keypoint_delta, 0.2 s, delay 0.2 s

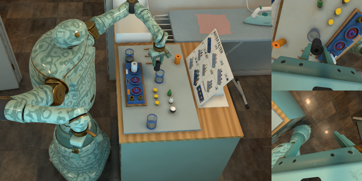R -184 1195 691, 0 100 0, -28 0 -96, 110. L 174 1384 1381, 1 100 1, -91 1 -41, 36. Base. Camera 2427, 2 77 64, 100 -3 0

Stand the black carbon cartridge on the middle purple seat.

R500500500500500500500500500 L394501467499500500491502496 B500500500
